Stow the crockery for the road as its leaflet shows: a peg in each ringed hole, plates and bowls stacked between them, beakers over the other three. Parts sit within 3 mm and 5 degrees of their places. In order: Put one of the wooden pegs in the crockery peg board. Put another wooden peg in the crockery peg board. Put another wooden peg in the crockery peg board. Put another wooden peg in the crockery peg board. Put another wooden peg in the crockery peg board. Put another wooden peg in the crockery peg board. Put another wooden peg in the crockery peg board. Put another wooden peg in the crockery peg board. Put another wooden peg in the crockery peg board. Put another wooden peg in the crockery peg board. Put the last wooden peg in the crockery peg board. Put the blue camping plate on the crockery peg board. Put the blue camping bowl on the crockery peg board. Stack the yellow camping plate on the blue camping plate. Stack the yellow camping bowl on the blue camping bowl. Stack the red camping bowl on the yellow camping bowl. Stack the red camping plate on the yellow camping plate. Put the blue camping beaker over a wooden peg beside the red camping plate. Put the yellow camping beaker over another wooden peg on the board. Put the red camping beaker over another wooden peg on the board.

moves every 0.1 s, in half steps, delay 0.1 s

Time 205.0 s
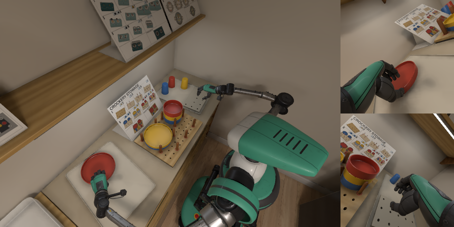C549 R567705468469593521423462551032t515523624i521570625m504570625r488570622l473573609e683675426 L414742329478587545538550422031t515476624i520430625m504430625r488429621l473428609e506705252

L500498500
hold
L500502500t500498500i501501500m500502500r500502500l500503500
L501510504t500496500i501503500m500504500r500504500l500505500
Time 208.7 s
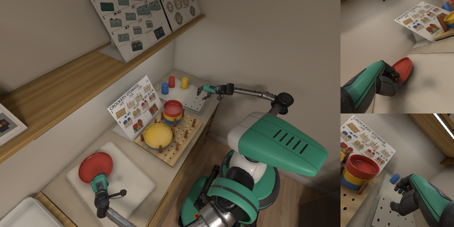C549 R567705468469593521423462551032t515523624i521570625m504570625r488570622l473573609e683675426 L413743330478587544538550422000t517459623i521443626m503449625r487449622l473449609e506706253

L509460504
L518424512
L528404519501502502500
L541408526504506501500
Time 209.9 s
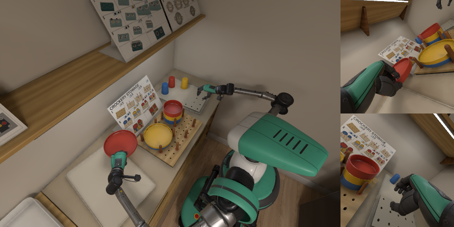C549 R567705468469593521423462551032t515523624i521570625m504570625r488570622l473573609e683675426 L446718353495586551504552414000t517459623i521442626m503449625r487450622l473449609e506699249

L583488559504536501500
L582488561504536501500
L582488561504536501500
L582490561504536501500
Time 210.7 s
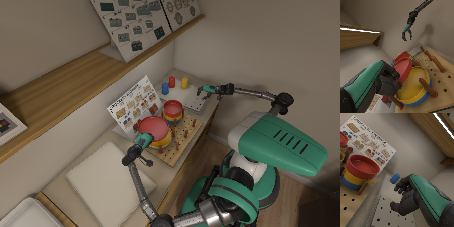C549 R567705468469593521423462552032t515523624i521570625m504570625r488570622l473573609e683675426 L481715378520585550460553425000t517459623i521442626m503449625r487449622l473449609e500703266

L518528511e501508506
Le500502500
L500500498
L500498500502500499500
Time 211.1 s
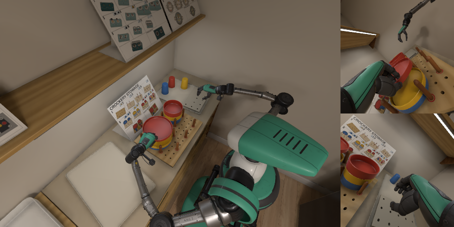C549 R567705468469593521423462551032t515523624i521570625m504570625r488570622l473573609e683675426 L484720381521585549457553427000t517459623i521442626m503449625r487449622l473449609e500705269

L500498500
hold
L500498498
L498500493502504499500
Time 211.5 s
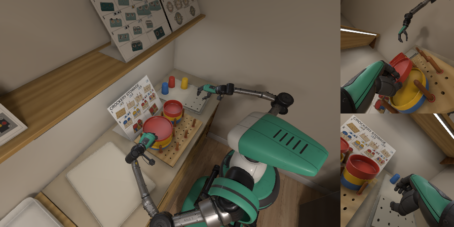C549 R567705468469593521423462551032t515523624i521570625m504570625r488570622l473573609e683675426 L484720381522584549457553427000t517459623i521442626m503449625r487449622l473449609e500705269

L496504491502506499500
L495508495502506500500
L499512498
L500530500
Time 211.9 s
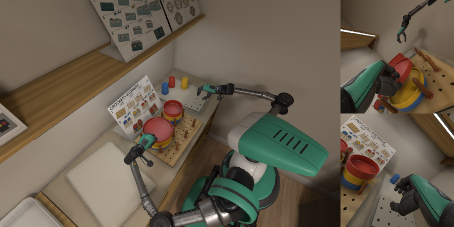C549 R567705468469593521423462551032t515523624i521570625m504570625r488570622l473573609e683675426 L483721380524584548454554429000t517459623i521442626m503449625r487449622l473449609e500706269

L502548499
L502556499
L500552498
L500536498
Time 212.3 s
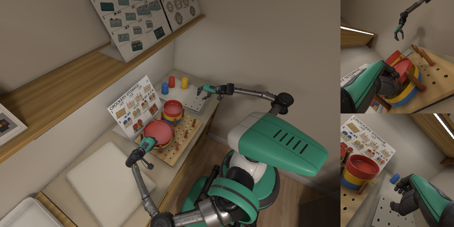C549 R567705468469593521423462551032t515523624i521570625m504570625r488570622l473573609e683675426 L484731380524584548455554429000t517459623i521442626m503449625r487449622l473449609e501709269

L502518500
hold
hold
hold
L500500500500500500500t502475488i499517493m501507496r501504498
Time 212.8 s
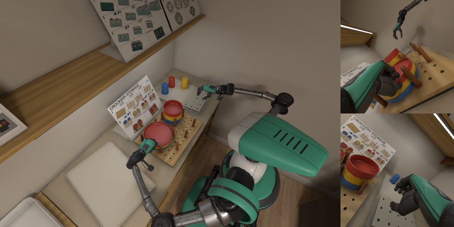C549 R567705468468593521423462551032t515523624i521570625m504570625r488570622l473573609e683675426 L484735380524584549455554429000t517459623i521442626m503449625r487449622l473449609e501711270

L500498500t501491497i500506498m500502499r500502499
Lt500501500i500499500m500499500r500499500
Lt499501500i499499500r500499500l500498500
Lt499501500i499499500m500498500r500498500l500497500
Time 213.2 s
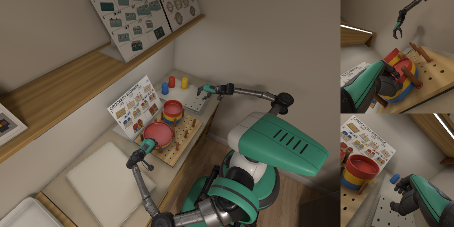C549 R567705468469593521423462551032t515523624i521570625m504570625r488570622l473573609e683675426 L484735380523584548454553429002t518461624i522440626m502448625r487448622l473449609e501711270

L500492498t499502500i500498500m500498500r500498500l500496500
L501460496500498500500t499505500i500495500m500492500r500493500l500494500
L504426491498496500500t498513500i500490499m501487500r501487500l499486500
L518414469492490500500t498513500i500490499m501487500l500486500
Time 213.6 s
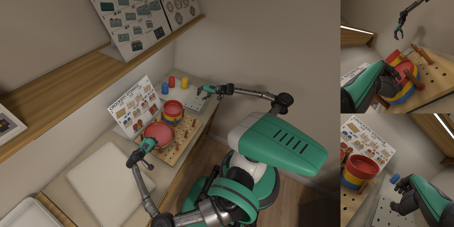C549 R567705468469593521423462551032t515523624i521570625m504570625r488570622l473573609e683675426 L484730379523584548455553428010t517464624i521437626m502442625r487444622l473443609e501709269

L530418445485484503500i500495499m501490500r501491499
L535420432483480504500i500499500r500493500l500493500
L537422433483480502500
L533434440484484500500
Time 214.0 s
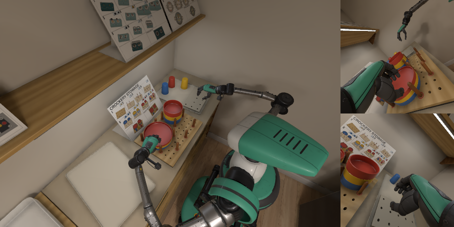C549 R567705468468593521423462551032t515523624i521570625m504570625r488570622l473573609e683675426 L490713368516590542463544418031t515476624i521430625m503430625r488431622l473429609e502699256

L526448453487486501500t500500501
L514470475492492500500
L504488491
hold
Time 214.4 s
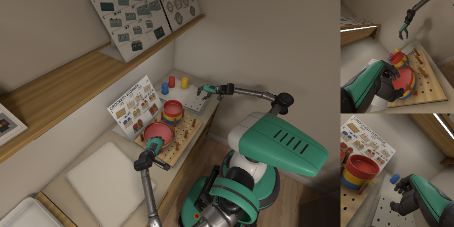C549 R567705468468593521423462551032t515523624i521570625m504570625r488570622l473573609e683675426 L494704359512593535471537412031t515476624i521430625m503430625r487429622l472428610e506692246

hold
hold
hold
B499499502
B497494508
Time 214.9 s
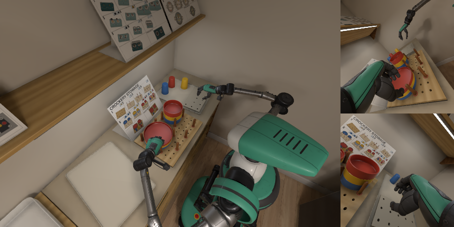C549 R567705468469593521423462551032t515523624i521570625m504570625r488570622l473573609e683675426 L494704359512593535470537412031t515476625i521430625m503430625r487429622l472428610e506692246

B494488517
B491481527
B488475535
B486470543
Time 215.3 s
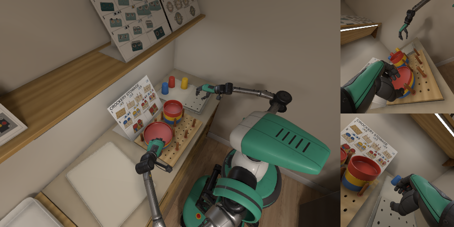C549 R564705468468593520421462548032t515523624i521570625m504570625r488570622l473573609e683675432 L496704356511593536475538411031t515476625i521430625m503430625r487429622l472428610e514692244

B484465550
B482460556
B480457561
B480455565
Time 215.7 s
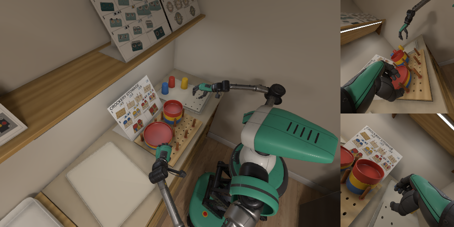C549 R558705469465593515415462536032t515523624i521570625m504570625r488570622l473573609e680675450 L506704349506593537487538408031t515476625i521430625m503430625r487429622l472428610e540692240

B479453567
B479452567
B479452567
B480454565
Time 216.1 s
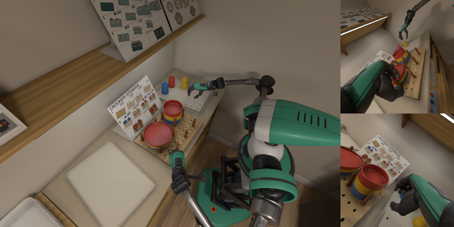C549 R549705469463593508409462519032t515523624i521570625m504570625r488570622l473573609e672675473 L522704341498593537505537407031t515476625i521430625m503430625r487429622l472428610e575692241

B480457562
B481460557
L499500498 B483464551
B486469544
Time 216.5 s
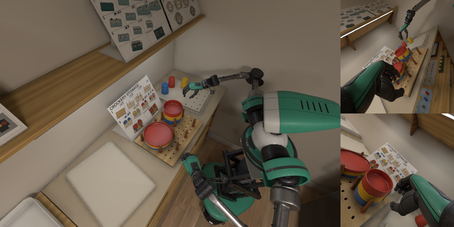C549 R540705467462593501408462502032t515523624i521570625m504570625r488570622l473573609e661675494 L537704336491593536522537410031t515476625i521430625m503430625r487429622l472428610e607692247

B488474537
B490480528
B493487519
B497494509
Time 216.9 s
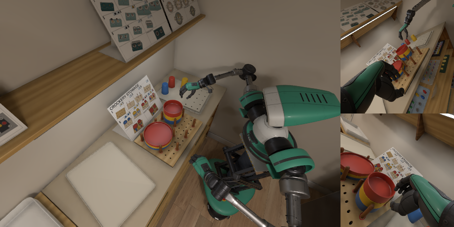C549 R535705466462593497408462492032t515523624i521570625m504570625r488570622l473573609e652675505 L546704335487593535532537413031t515476625i521430625m503430625r487429622l472428610e626692254

hold
hold
hold
hold
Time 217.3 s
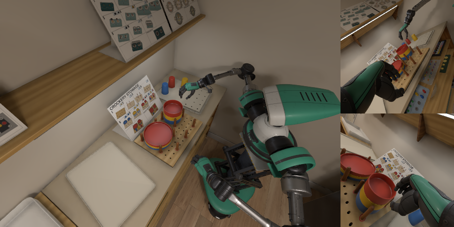C549 R534705464462593496408462490032t515523624i521570625m504570625r488570622l473573609e651675507 L548704334487593535533537413031t515476625i521430625m503430625r487429622l472428610e629692255

R486502532499508498500t500499500i500502500m500501500r500502500l500501500
R469506560498518493500t500493500i500507500m500507500r500508500l500507500
R458514578498522491500t500488500i500513500m500512500r500512500l500512500
R455522586498524491500t500483500i500516500m500516500r500514500l500516499
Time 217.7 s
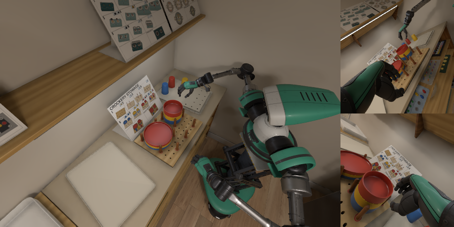C549 R531705471464593497407464496035t515522624i521572625m504572625r488572622l473575610e649675507 L548704335487593535533537413031t515476625i521430625m503430625r487429622l472428610e629691255

R454524590498526491500t500483500i500516500m500516500r500516500l500515498
R454522590498526491500r500512500
R454522590500526492500
R454522590500526492500
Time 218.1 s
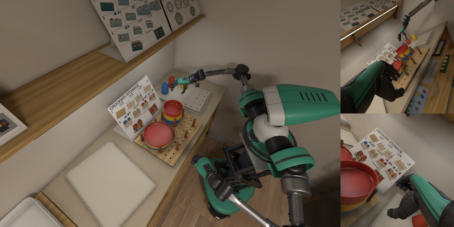C549 R522710489471596501405471514073t515503624i521591625m504591625r488591622l473593608e641677507 L548704335487593535533537413031t515476625i521430625m503430625r487429622l472428610e629692255

R454524590500528492500
R452522589500528492500
R452522589500526492500
R454522590500526492500
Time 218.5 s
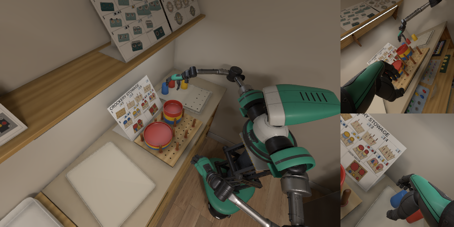C549 R512715508478597505408477532077t515501624i521592625m504592625r488593622l473593608e629682507 L548704335487593535533537413031t515476625i521430625m503430625r487429622l472428610e629691255

R451522591500526492500
R452522587500526492500
R463526569499522494500
R474528549501516496500e452508478
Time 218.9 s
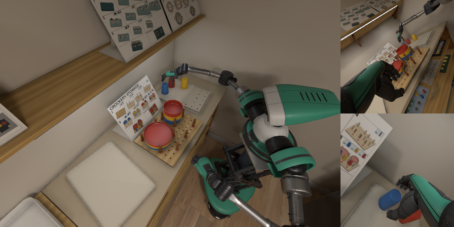C549 R503720527486599506414484549077t515501624i521592625m504592625r488593622l473593608e614689502 L548704335487593535533537413031t515476625i521430625m503430625r487429622l472428610e629691255

R487518528
hold
hold
hold
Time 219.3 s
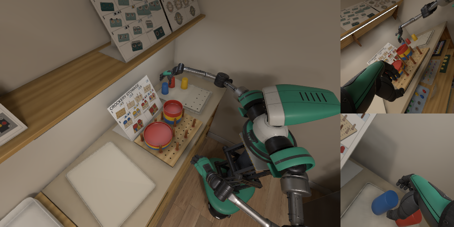C549 R499724534488599507418486555077t515501624i521592625m504592625r488593622l473593608e607690499 L548704335487593535533537413031t515476625i521430625m503430625r487429622l472428610e629692255

R500514500t500503500i500497500m500497500r500498500l499497501
R500528498500500498500t500506500i500494500m500495500r500496500l499495501
R500538498r500496500l499494501
R500536500t500505500i500494500m500495500r500496500l500498500
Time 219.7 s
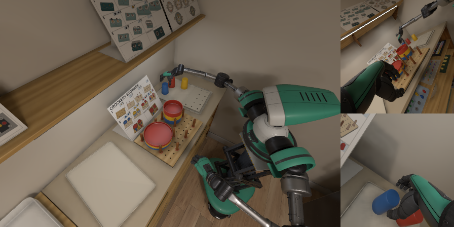C549 R499727534489599508418486555072t515503624i521590625m504590625r488591622l473588609e607691499 L548704335487593535533537413031t515476625i521430625m503430625r487429622l472428610e629692255

R502528500t500505500i500494500m500495500r500496500
R502514500t500505500i500495500m500495500r500496500l499503498
R500506500t500505500i500495500m500495500r500495500l499503498
Rt500505500i500495500m500495500r500495500l499503498
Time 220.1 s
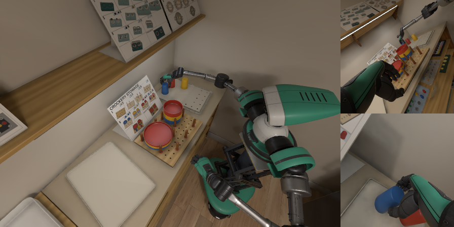C549 R499733534489599508418486555059t515509624i521583625m504584625r488586622l474583611e608692499 L548704335487593535533537413031t515476625i521430625m503430625r487429622l472428610e629692255

Rt500505500i500495500m500495500r500495500l499507498
Rt500499500i500501500m500495500r500495500l499508498
Rt500499500i500501500m500495500r500495500
Rt500504500i500498500m501500500r500494500
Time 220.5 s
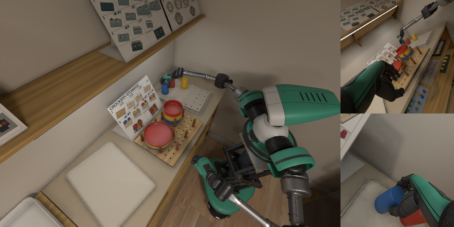C549 R499733534489599508418486555053t515511624i521580625m504579625r488580622l473586610e608692499 L548704335487593535533537413031t515476625i521430625m503430625r487429622l472428610e629692255

Rt500513499i499494499m500499499
Rt501520498i499490499m500498499
Rm500495499
Ri500489499m500494499r500498500
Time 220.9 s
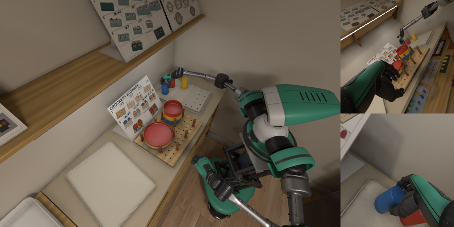C549 R499733534489599508418486555051t515514624i521580625m504579625r488575622l473590609e608692499 L548704335487593535533537413031t515476625i521430625m503430625r487429622l472428610e629692255

Rm501493499
R500496500
R502488500t501517498
R500474498
R502446490
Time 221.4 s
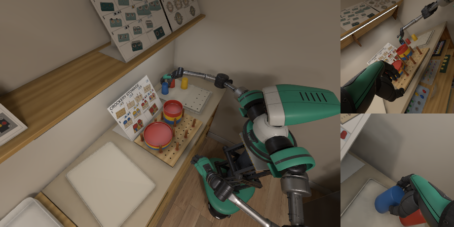C549 R499732534489599508418487555050t515514624i521580625m504578625r488573622l473590609e608692499 L548704335487593535533537413031t515476625i521430625m503430625r487429622l472428610e629692255

R503420480
R505400470
R505394462
R507394454500498500500
